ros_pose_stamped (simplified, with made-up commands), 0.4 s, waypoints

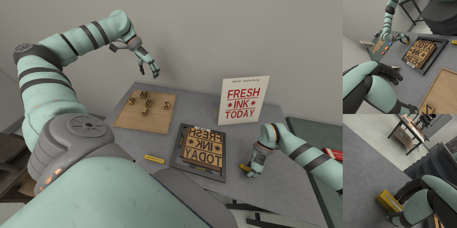R 371 -160 902, 0 1 -100, -100 -8 0, 27, tips 12 20 105, 18 59 105, 3 59 105. L 401 417 1167, 0 0 -100, -16 99 0, 54, tips 13 -6 105, 18 -73 106, 4 -73 105. Base. Head 35 50. Camera 73 46 1473, 49 37 -79, 58 -81 -2
right_pose: {position: {x: 0.3710, y: -0.1595, z: 0.9018}, orientation: {x: -0.734, y: 0.679, z: 0.002, w: 0.003}}
right_gripper: {position: 0.0269}
right_thumb: {thumb_x: 0.0125, thumb_y: 0.0196, thumb_z: 0.1047}
right_index: {index_x: 0.0176, index_y: 0.0587, index_z: 0.1050}
right_middle: {middle_x: 0.0035, middle_y: 0.0594, middle_z: 0.1054}
left_pose: {position: {x: 0.4011, y: 0.4171, z: 1.1668}, orientation: {x: -0.080, y: 0.997, z: 0.002, w: 0.000}}
left_gripper: {position: 0.0540}
left_thumb: {thumb_x: 0.0126, thumb_y: -0.0063, thumb_z: 0.1049}
left_index: {index_x: 0.0175, index_y: -0.0727, index_z: 0.1056}
left_middle: {middle_x: 0.0036, middle_y: -0.0732, middle_z: 0.1053}
base: {forward: 0.0000, left: 0.0000, turn_left: 0.000}
head: {pan: 0.619, tilt: 0.873}

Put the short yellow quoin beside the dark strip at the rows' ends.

right_pose: {position: {x: 0.3710, y: -0.1594, z: 0.9020}, orientation: {x: -0.734, y: 0.679, z: 0.002, w: 0.003}}
right_gripper: {position: 0.0008}
right_thumb: {thumb_x: 0.0126, thumb_y: 0.0283, thumb_z: 0.1047}
right_index: {index_x: 0.0176, index_y: 0.0492, index_z: 0.1058}
right_middle: {middle_x: 0.0035, middle_y: 0.0512, middle_z: 0.1055}
left_pose: {position: {x: 0.4011, y: 0.4171, z: 1.1668}, orientation: {x: -0.080, y: 0.997, z: 0.001, w: 0.000}}
left_gripper: {position: 0.0538}
left_thumb: {thumb_x: 0.0127, thumb_y: -0.0063, thumb_z: 0.1049}
left_index: {index_x: 0.0175, index_y: -0.0728, index_z: 0.1056}
left_middle: {middle_x: 0.0038, middle_y: -0.0730, middle_z: 0.1058}
head: {pan: 0.618, tilt: 0.872}
